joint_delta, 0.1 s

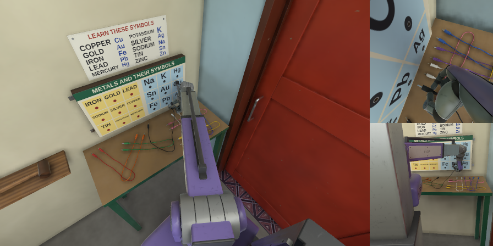R joints 40 83 182 19 -73 72, 658 -370 97, 50 63 -59, -11 -63 -77, 0, tips 19 36 104, 19 58 103, 7 33 72, -8 29 65, -17 31 58. Torso joints 656. Base. Camera 13 115 855, 48 -46 -74, -69 -72 0

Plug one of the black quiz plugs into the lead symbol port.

R499501504500503500500t500503498i501497498m500500500r500500498l501500501
